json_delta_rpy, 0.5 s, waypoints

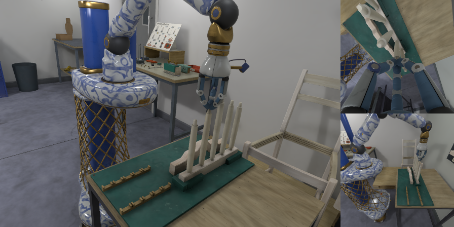R 610 7 265, 0 -1 -100, 49 -87 1, 0, tips 0 -8 147, 6 2 147, -5 2 147. Base. Camera 991 -510 493, -67 63 -39, 66 75 7

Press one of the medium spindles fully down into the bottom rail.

{"arm": {"position": {"x": -0.9, "y": 0.9, "z": 8.4}, "rotation": {"roll": 0.4, "pitch": 0.1, "yaw": -0.4}, "thumb": {"thumb_x": 0.0, "thumb_y": 6.8, "thumb_z": -3.1}, "index": {"index_x": -10.9, "index_y": -5.1, "index_z": -4.7}, "middle": {"middle_x": 8.7, "middle_y": -4.1, "middle_z": -4.0}}, "base": {"forward": 0.1, "left": -0.1, "turn_left": 0.0}}
